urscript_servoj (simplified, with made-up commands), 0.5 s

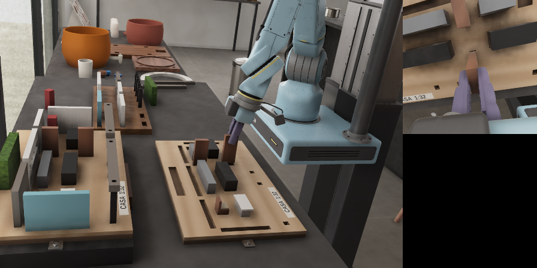R joints -53 30 -5 121 -29 25 63, 388 318 92, 24 0 -97, 0 -100 0, 10. Torso joints 498. Base. Camera 719 1223 508, -24 -89 -40, -97 22 11
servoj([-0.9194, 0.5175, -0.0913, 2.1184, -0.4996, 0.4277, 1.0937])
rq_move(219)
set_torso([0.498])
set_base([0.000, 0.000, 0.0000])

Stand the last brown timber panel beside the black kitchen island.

servoj([-0.9312, 0.5433, -0.1077, 2.1294, -0.4985, 0.3847, 1.1196])
rq_move(228)
